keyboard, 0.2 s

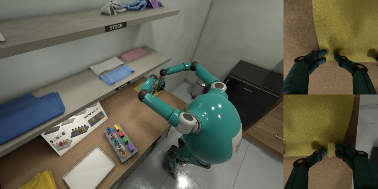R 245 931 1025, 1 100 1, 72 -1 69, 21, tips 0 -18 144, 12 20 146, -12 20 146. L 137 931 923, -1 100 -1, 72 1 69, 18, tips 0 16 144, 12 -18 146, -12 -20 146. Base. Camera 949, 3 70 71, 100 -5 0

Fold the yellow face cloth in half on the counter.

R> a1 s1 x5 thumb 0 1 -1 index 0 -1 0 L> d1 w1 x5 thumb 0 -1 0 middle 0 2 -1
